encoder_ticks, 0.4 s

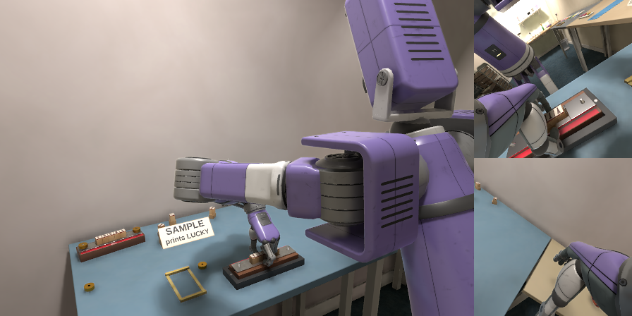R joints 25 81 11 126 -114 71 -144, 450 -351 184, 0 0 -100, 100 0 0, 96, tips 15 -12 123, 21 106 124, 4 106 125, -13 107 122. L joints 111 32 -106 90 115 -91 -123, 402 130 30, 0 3 -100, 100 3 0, 19, tips 16 -23 107, 17 -69 109, 6 -45 63, -10 -44 56. Torso joints 407. Base. Camera -280 579 561, 84 -47 -27, -49 -87 -1
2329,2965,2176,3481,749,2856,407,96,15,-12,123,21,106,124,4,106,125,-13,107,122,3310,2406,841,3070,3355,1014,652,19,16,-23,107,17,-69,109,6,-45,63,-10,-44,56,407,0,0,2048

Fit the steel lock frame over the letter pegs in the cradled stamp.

2329,2965,2176,3481,749,2856,407,96,15,-12,123,21,106,124,4,106,125,-13,107,122,3312,2408,842,3073,3356,1013,654,21,16,-21,107,17,-71,109,6,-45,63,-10,-44,56,407,0,0,2048
